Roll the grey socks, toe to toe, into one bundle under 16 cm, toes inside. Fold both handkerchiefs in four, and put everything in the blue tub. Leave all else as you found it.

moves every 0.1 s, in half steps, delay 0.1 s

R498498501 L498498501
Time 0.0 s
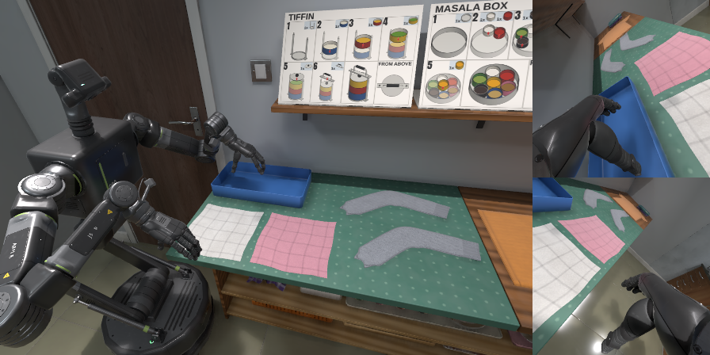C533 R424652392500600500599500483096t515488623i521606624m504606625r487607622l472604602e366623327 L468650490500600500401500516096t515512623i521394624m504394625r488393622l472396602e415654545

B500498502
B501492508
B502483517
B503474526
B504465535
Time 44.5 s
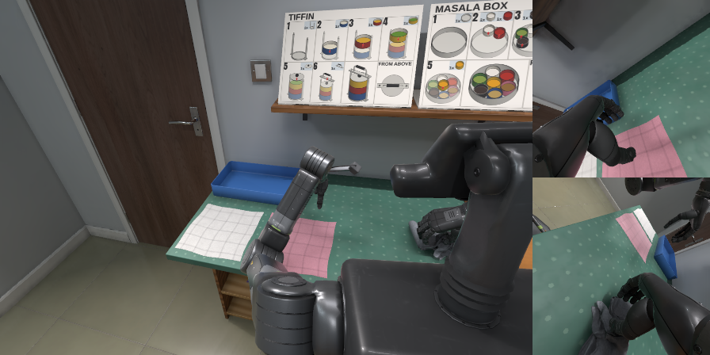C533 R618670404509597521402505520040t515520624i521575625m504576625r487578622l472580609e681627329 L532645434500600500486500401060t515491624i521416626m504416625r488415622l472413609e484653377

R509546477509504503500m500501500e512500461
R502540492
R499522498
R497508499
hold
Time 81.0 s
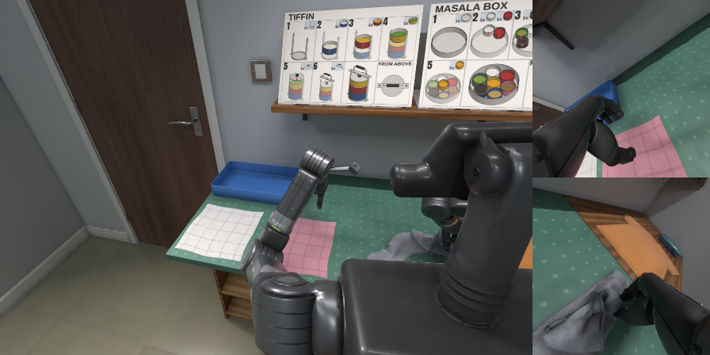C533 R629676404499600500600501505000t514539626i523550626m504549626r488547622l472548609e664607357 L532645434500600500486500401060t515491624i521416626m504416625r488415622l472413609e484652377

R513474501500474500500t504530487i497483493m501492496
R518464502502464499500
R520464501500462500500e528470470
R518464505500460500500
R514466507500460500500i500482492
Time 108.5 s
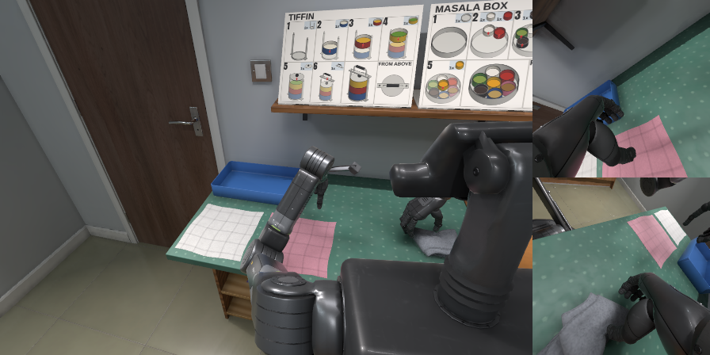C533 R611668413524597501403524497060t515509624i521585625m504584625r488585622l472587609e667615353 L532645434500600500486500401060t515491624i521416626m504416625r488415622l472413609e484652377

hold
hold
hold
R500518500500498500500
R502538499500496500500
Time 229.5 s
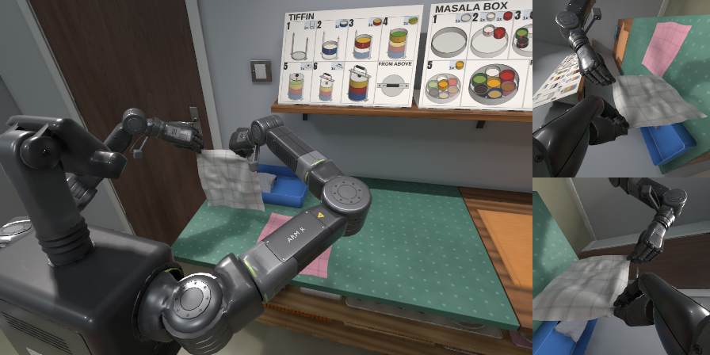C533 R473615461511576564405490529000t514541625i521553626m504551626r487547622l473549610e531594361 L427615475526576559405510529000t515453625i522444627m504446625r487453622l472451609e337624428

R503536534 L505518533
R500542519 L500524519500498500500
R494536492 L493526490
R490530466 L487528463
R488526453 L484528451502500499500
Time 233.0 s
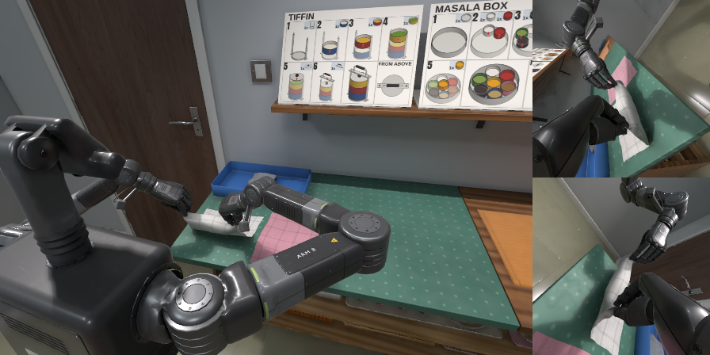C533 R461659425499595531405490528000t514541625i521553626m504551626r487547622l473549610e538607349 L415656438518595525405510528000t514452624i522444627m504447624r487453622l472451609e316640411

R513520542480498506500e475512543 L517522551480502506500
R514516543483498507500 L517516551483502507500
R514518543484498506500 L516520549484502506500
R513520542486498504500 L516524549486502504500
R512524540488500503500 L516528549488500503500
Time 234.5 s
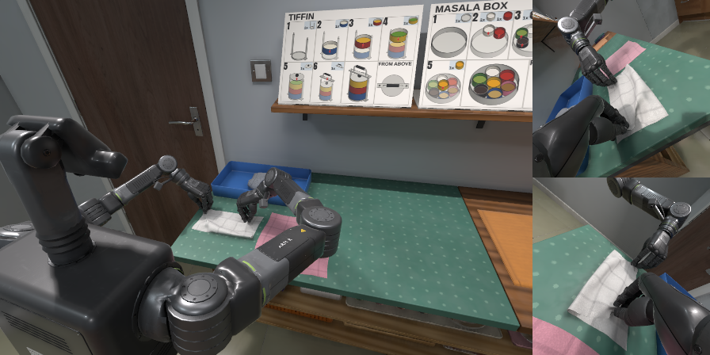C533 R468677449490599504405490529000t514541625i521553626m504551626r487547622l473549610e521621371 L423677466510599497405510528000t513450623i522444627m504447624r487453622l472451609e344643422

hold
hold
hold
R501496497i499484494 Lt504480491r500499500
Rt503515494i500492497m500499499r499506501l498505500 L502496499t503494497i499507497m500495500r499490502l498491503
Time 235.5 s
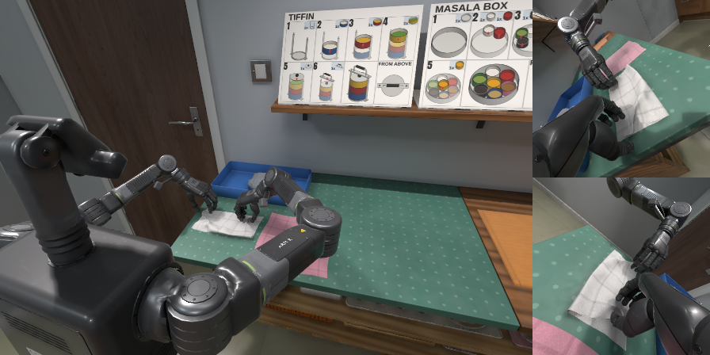C533 R468677449490599503405490529030t515524624i521570626m504568625r486568622l471572610e521621371 L423677466510599497404510528055t516486625i521417626m504416626r486417623l471416611e344643422

R499454496499510498500r501504500 L511454505
R489452491499522498500m500501500 L526454502501502502500
R476466482498532497500 L537468497502500503500
R466476477498538497500 L544478495503500505500
R463480474498540497500e517452486 L546482493
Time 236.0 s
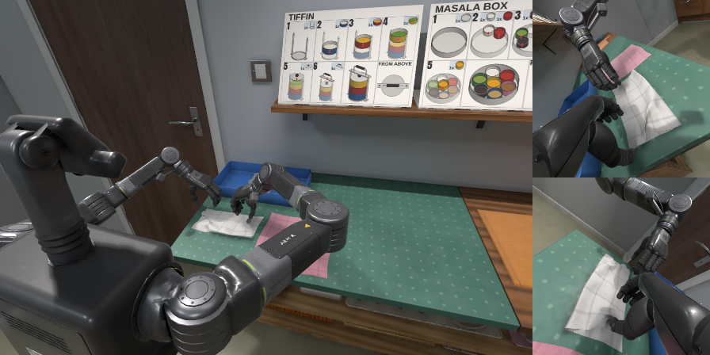C533 R465669447493600503410492544036t515521624i521572625m504573625r488573622l472574609e524614369 L428669467508600497405509529065t515493624i521413625m504413625r487412621l472411609e348639425

R462484475498540497500e510448493 L545488492502500503500
R461486478498538497500e501446502 L545492492501500504500e535486510
R460492479496538498500e493448507 L547496491501500504500e539486508
R458496480496540498500 L548498490502500503500
R457502483496540498500 L551506486502500503500
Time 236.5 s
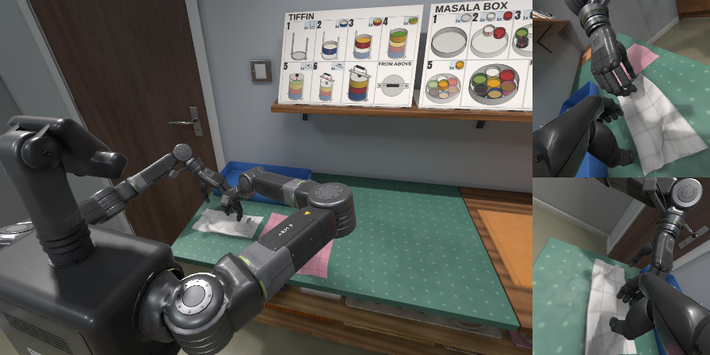C533 R456666442497600503429496571036t515521624i521572625m504573625r488573622l472574609e526602367 L439667465504600498404505529065t515493624i521413625m504413625r487412621l472411609e357636427

R458506484496540498500 L551510486502500503500
R461508488496538498500 L548512485502500503500
R462508489496536498500 L544514487502500503500
R466508492499530498500 L537512487502500503500
R473506492499524498500 L529508490
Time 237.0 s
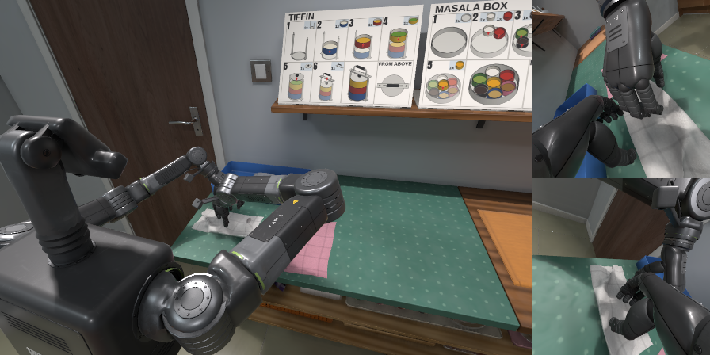C533 R447668439499600500455500589036t515521624i521572625m504573625r488573622l472574609e520596372 L451670463501600499404501529065t515493624i521413625m504413625r487412621l472411609e367636427

R484504494 L517504493501500502500
R493498497500506500500e492494506
R499498498e497494502
hold
hold
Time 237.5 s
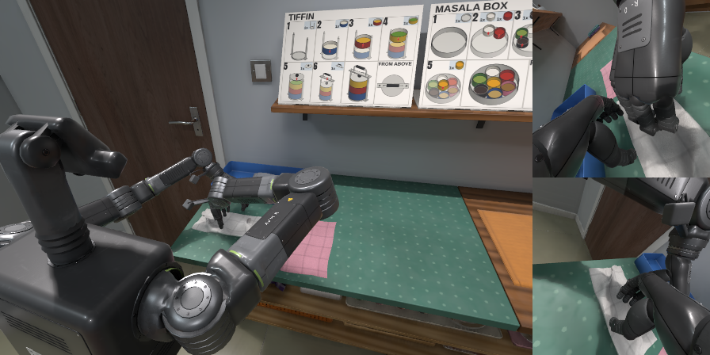C533 R444669438500600500463500593036t515521624i521572625m504573625r488573622l472574609e517596375 L454672462500600500404500529065t515493624i521413625m504413625r487412621l472411609e371635427

R499514498 L499508498
R498530494 L497524499
R497542492497498499500 L497534499
R498540494 L499532498
R497536495 L499526498
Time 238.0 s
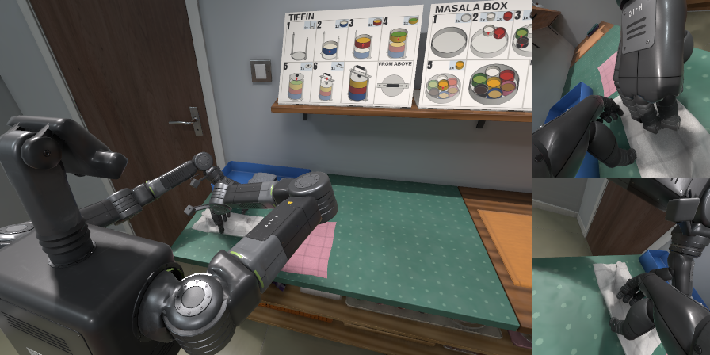C533 R444675437500600499462501592036t515521624i521572625m504573625r488573622l472574609e517600376 L454677462500600500404500529065t515493624i521413625m504413625r487412621l472411609e371637426

R498528494 L499522498
R499516496 L499512498
R501506497
hold
R501504497499500498500 L499504498t500499501i500500501
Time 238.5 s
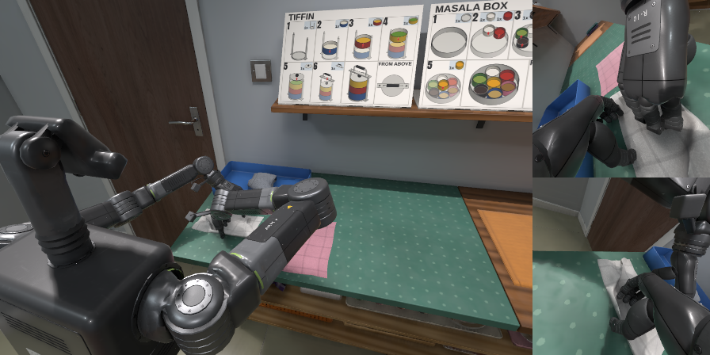C533 R443680437500600499462500592036t515521624i521572625m504573625r488573622l472574609e517604376 L454680462501600500404501529066t515494624i521413625m504413625r487412621l472411609e371639425

L499504498500500500500
Rm500500501
R499504498t500505500i500496500m500496500r500495500l500494500 Lt500495500i500504500m500505500r500505500l500503500
R498504501500500500500 L497504499t500496500
R498504501i500496500m500495500r500495500l500495500 L496504498499500498500m500505500r500505500l500503500
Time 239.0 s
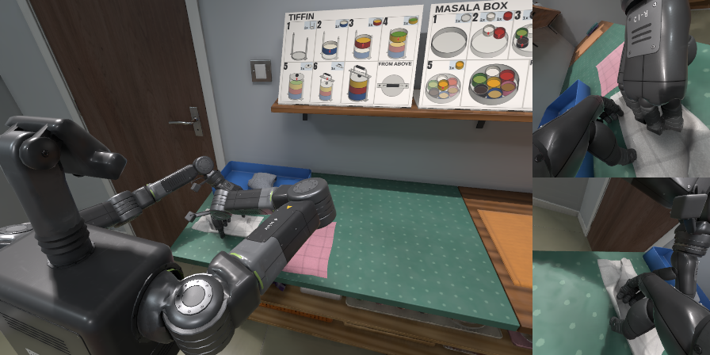C533 R443680437500600500462500592032t515524624i521571625m504571625r488570622l472571609e517604377 L454680462501600500404501529064t515493625i521414626m504415625r487415621l472413610e371639425

R498504501t500503500i500496500m500496500r500495500l500495500 Lt500496500i500504500m500505500r500505500l500504500
R498504501t500503500i500496500m500496500r500495500l500495500 Lt500496500i500504500m500505500r500505500
R498504501t500503500i500496500m500496500r500495500l500495500 Lt500495500i500505500m500505500r500505500l500504500
R499504503t500504500i500496500m500496500r500495500l500495500 Lm500505500r500505500l500503500
R499504503i500496500m500496500r500495500l500495500 Li500505500m500505500r500505500l500503500
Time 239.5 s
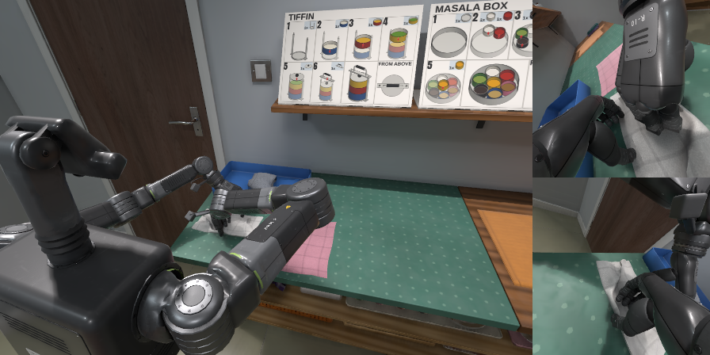C533 R443680438500600500462500592022t516528624i521565625m504565625r488562622l472563609e516604377 L454680462501600500404501529057t515492624i521418626m504423625r487422621l472419610e371639425

R499504503t499504500i500496500m500496500r500495500l500495500 Lt500495500m500505500r500505500l500503500
R497504502t499504500i500496500m500496500r500495500l500495500 Li500505500m500505500r500505500l500503500
R498504504t500504500i500496500m500496500r500495500l500495500 Lm500505500r500505500l500503500
Rt500505500i500496500m500496500r500495500l500495500 L499504498499500498500t500494500i500505500m500505500r500505500l500503500
R498504504t500507499i500496500m500496500r500495500l501495500 L497504499i500505500m500505500r500505500l500504500
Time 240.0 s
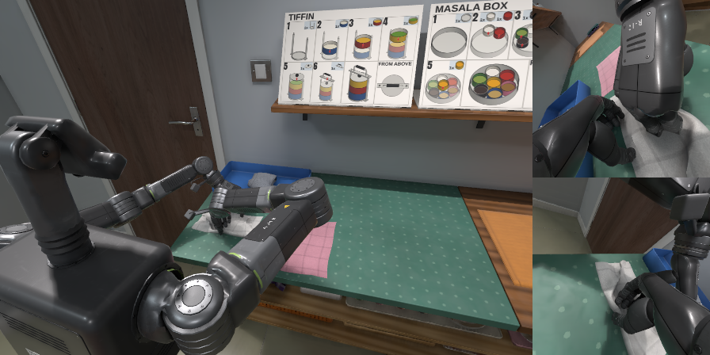C533 R442680440500600500462500592014t515531625i521559625m504559625r488555622l472555609e515604378 L454680462501600500404501529051t514491624i521420626m504431625r488430621l472424610e371639425

R499504506t500508499i500496500m500496500r500495500l501495500 Lt501498500i500505500m500505500r500505500
R499504506t500509499i500496500m500496500r500495500l500496500 Li500507500m500505500r500505500l500504500
Rt500509499i500496500m500496500 Lm500505500r500505500l500504500
Rt500510499i500495500m500495500 Li500507499m500505500r500505500l500505500
Rt500512499i500495500m500495500 Li500503499m500505500r500505500l500505500
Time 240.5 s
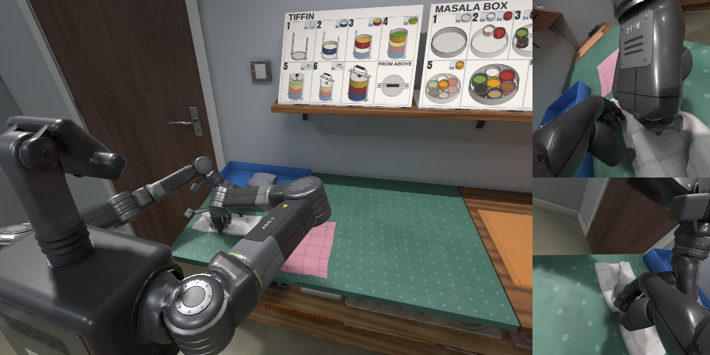C533 R442679440500600499462501592007t515532626i521554625m504553625r488548622l472550609e514604378 L454680462502600499404502529046t514492624i521424626m504438625r488438621l472429610e371640425

Rt500513498i500495499m500495500 Lm500505500r500505500l500506500
R499504503t500514498i500494499m500496500 Lm500505500r500505500l500506500
Rt501516496m500498499e498498501 Lm500506500r500505500l500506500
Rt502523493i499492497m500496498 Lm500506500r500505500l500506500
Rt503532490i498488495m501493496 L497502499m500506499r500505500l500506500
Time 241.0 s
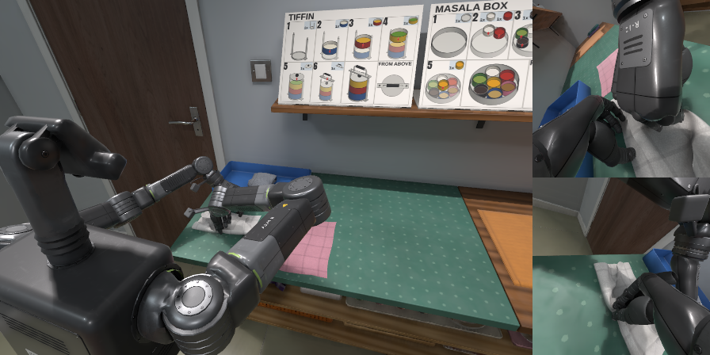C533 R442679440500600499462501592001t514533627i522549625m504549626r488547622l472549609e514604379 L454680462502600500404502529040t515491624i521427625m504444626r487445622l472438610e371640425

R500504500 L497502499m500507499r500505500l500506500
Lt500493500m501502499r500501500l500503500
L497500499t501487499i500504499m501502499r500494500l501499499
Lt501480498i500508499m501503498r500494500
Lt502476496i500510498m500505498l500499500
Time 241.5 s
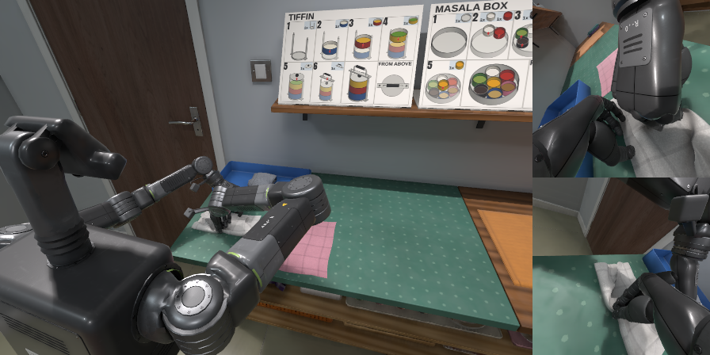C533 R442679440500600499462501592000t514536627i521548625m505548626r488547622l472549609e514603379 L453680462502600500404502529030t515485624i521430625m504451625r487447622l473444609e371639425

Lt501481497i500509499m500506499r500501500l500502500
Lt501488498i500507499m500505499r500504500l500504500
Lt500493499i500506500r500505500l500505500
Lt500493498i500506499r500506500l500505500
Lt500493498i500506499l500504500
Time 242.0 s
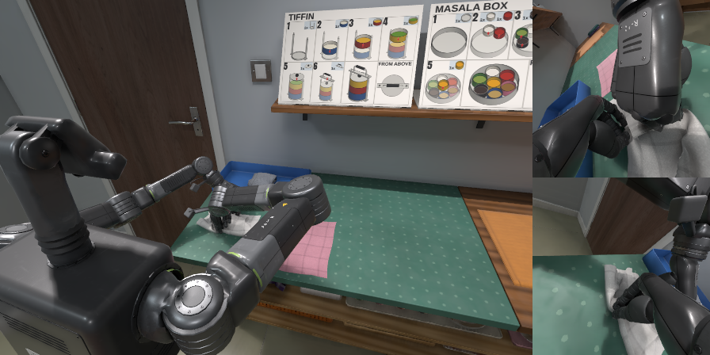C533 R442679440500600499462501592000t515536627i521548625m505548626r488547622l472549609e514603379 L454680462502600499404502529000t516464622i521441624m504457623r487449622l472448609e371640425

hold
Lt500494499i499505499
Li499505499
Li499506499
Lt500493498i500506498
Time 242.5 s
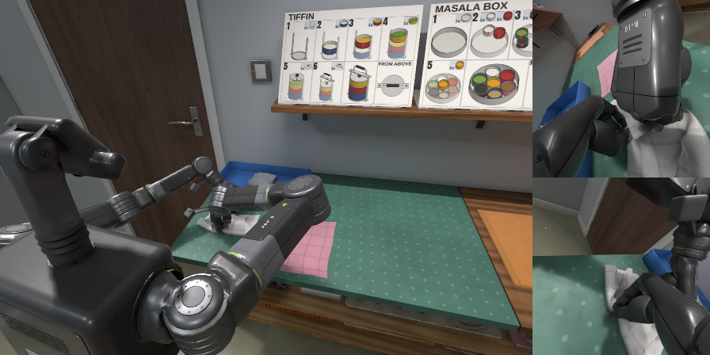C533 R442679440500600499462501592000t515536627i521548625m505548625r488547622l472549609e514603379 L454680462502600499404502529000t516461622i521443624m504458623r487453622l472451609e371640425

hold
R500506500 Li500507498
hold
hold
Lt501493498
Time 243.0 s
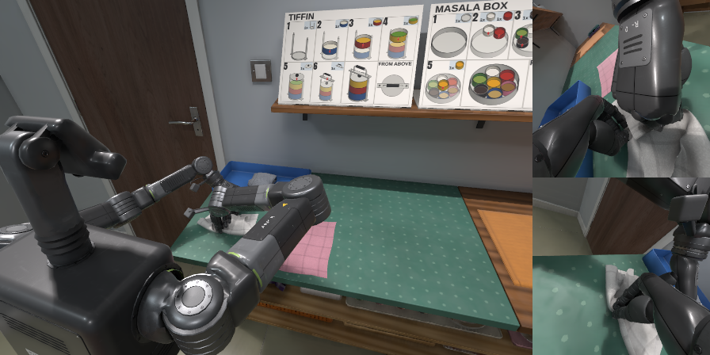C533 R442679440500600499462501592000t515536627i521548625m505548625r488547622l472549609e514603379 L454680462502600499404502529000t516461622i521444624m504458623r487453622l472451609e371640425

hold
R502498499503500501500t503534487i498487494m500492496 L498492501t501488496i499508497m500502499
R503488498503498501500t503535487 L498482501t501488495
R506478498504492502500 L498472504i499509496
R505468497506486501500 L497466502
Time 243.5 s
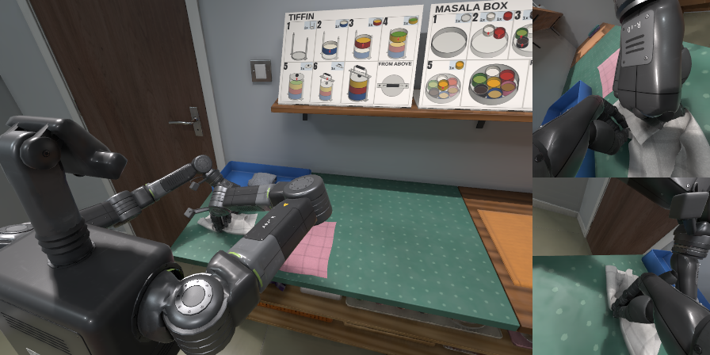C533 R442678440500600500461500592000t514538626i524545624m505547625r488547622l472549609e514603378 L454678462502600499404502529000t516459621i521444625m504458623r487453622l472451609e371639425

R504466492506482501500 L496466501501498497500
R505470489504482502500 L496470498
R506480494501486502500 L497478499
R502490496
hold
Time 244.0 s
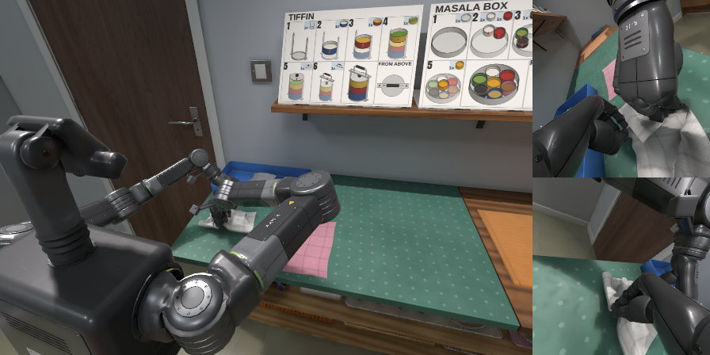C533 R443672439498600503450496586000t514539626i524545624m505548625r488547622l472549609e518599375 L453672463503600500404503528000t516458621i521444624m504458623r487453622l472451609e369637426

hold
hold
R499468496503488501500e503474493 L496468498501500497500
R499438496504474502500e509454484 L493438500503500493500
R498414497505464504500 L488414503504498492500e478468514
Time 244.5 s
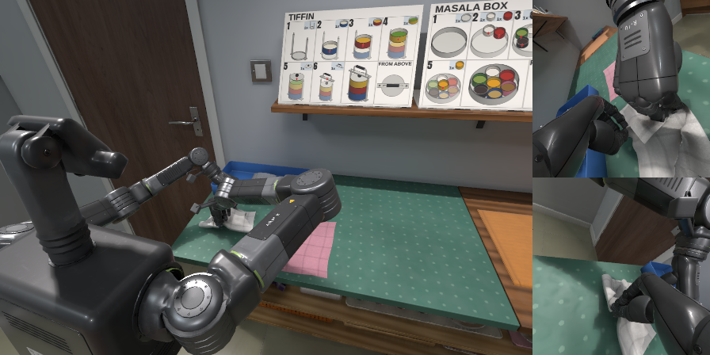C533 R444668439498600504445496583000t514539626i524545624m505548625r488547622l472549609e518597374 L453668463504600500404504528000t516458621i521444624m504458623r487453622l472451609e369636427

R490412499504460507500 L480416506504496492500e473470513
R471418510506460508500 L462420515505492489500e462474511
R450434519506460508500 L443434526504490488500e448488505
R429454528506464508500i496491496 L424452534501488487500e436496501
R419466534507466510500 L413466539501488487500
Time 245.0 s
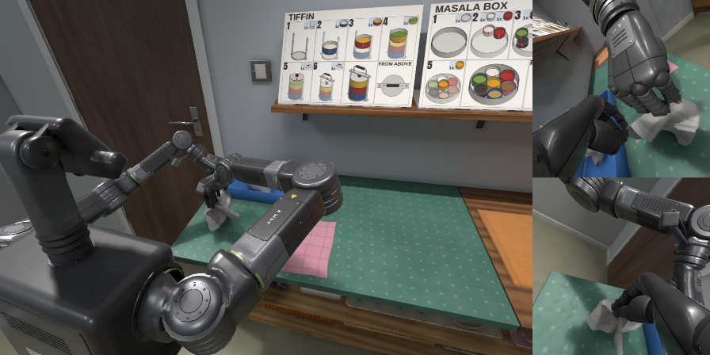C533 R437650442491599507422489561000t513539626i524544623m505548625r488547622l472549609e519590373 L445650467513599504403511523000t516458621i521444624m504458623r487453622l472451609e360631429

R416476539507470510500 L409478541501486487500
R414484540508474512500 L409484541502484489500
R414492540506476513500 L409492541501482490500
R417500541506478513500e422548545 L411498542501482490500
R418506542506480513500e415546542 L411506542501480490500
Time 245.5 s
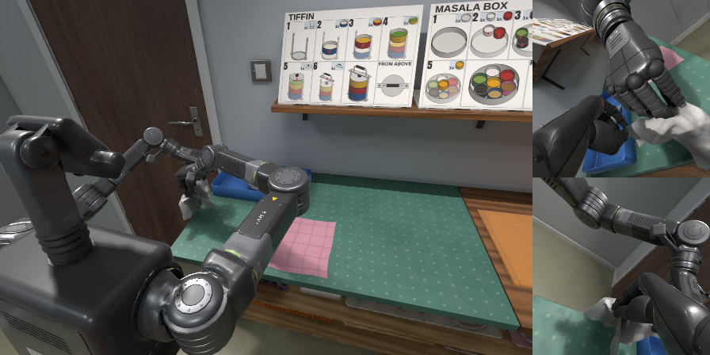C533 R416646452480598508411478540000t513540626i523545624m505549625r488547622l472549609e505601385 L423646477522597508403521511000t516458621i521444624m504458623r487453622l472451609e343632427

R421510543506482513500e411546535 L413510543502480492500
R426516540506484513500e407548530 L418512540502480492500
R431514536505486511500 L426512537503482493500
R444512528506488508500 L441512530503484493500
R457508522504492507500 L455508523502488496500
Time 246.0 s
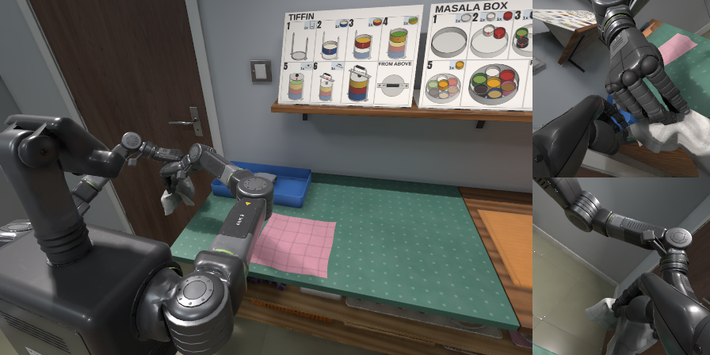C533 R396649463469595508409468526000t513540626i523544624m505549626r488547622l472549609e483612393 L402649488527595513404528495000t516458621i521444624m504458623r487453622l472451609e330634422

R479504512503496505500 L474504512
R492502503501498502500 L492498503500498500500
hold
hold
hold
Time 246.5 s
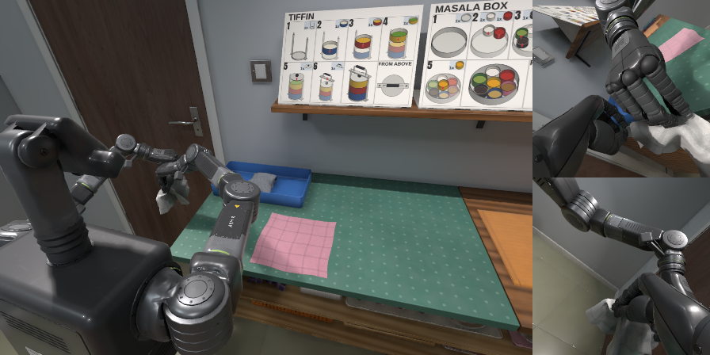C533 R392650465466594508409465523000t512540626i523544624m505549625r488547622l472549609e474615394 L398650490528595514405530491000t516458621i521444624m504458623r487453622l472451609e327635420

hold
hold
R502496496
hold
hold
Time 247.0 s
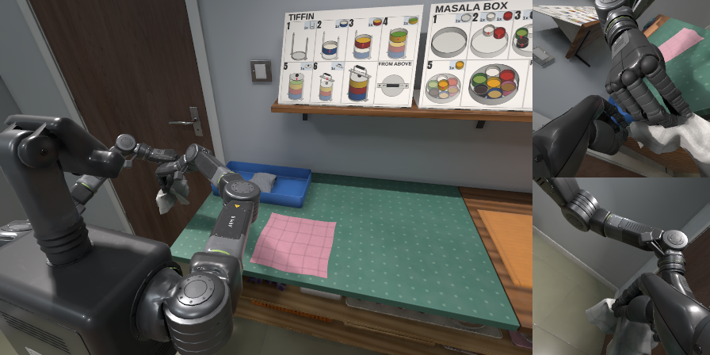C533 R392650465467594508409466523000t512540626i523544624m505549625r488547622l472549609e474615394 L398650490528595514405530491000t516458621i521444624m504458623r487453622l472451609e327635420

hold
B502502498
B509507492
B521516482
B534526473
